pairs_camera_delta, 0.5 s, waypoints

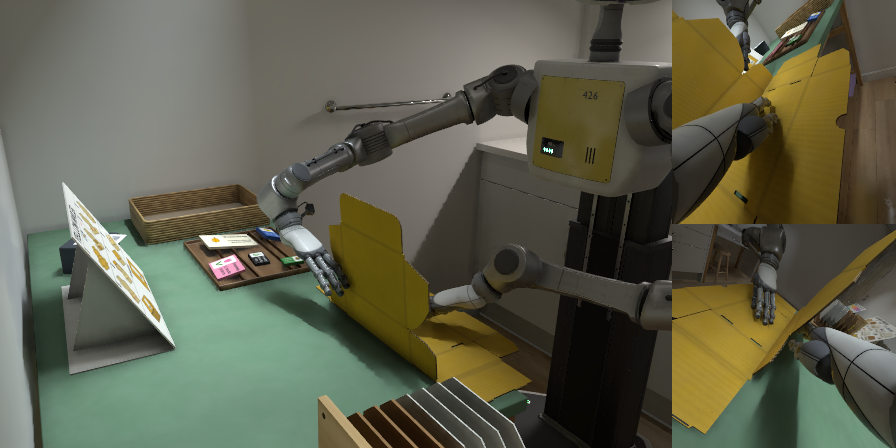R -46 146 1268, 8 97 21, 58 12 -81, 40, tips 30 105 101, 28 156 102, 5 166 110, -19 156 105. L 230 246 1187, -9 93 35, 95 18 -25, 39, tips 31 -108 97, 30 -159 98, 5 -168 107, -19 -156 105. Base. Camera 1396, 0 -95 -33

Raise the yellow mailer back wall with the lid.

R: position x=+50 y=-30 z=+27 rotation rx=+13.9 ry=-6.4 rz=+8.6 grip=+1 thumb thumb_x=+0 thumb_y=+0 thumb_z=+0 index index_x=+4 index_y=+1 index_z=-1 middle middle_x=+0 middle_y=+0 middle_z=+0 | L: position x=+3 y=+10 z=+3 rotation rx=-1.1 ry=+1.2 rz=-3.2 grip=+5 thumb thumb_x=-3 thumb_y=+11 thumb_z=+13 index index_x=-2 index_y=+4 index_z=+6 middle middle_x=+2 middle_y=+10 middle_z=+12 ring ring_x=+0 ring_y=+3 ring_z=+4 | base forward=+0 left=+0 turn_left=+0.0
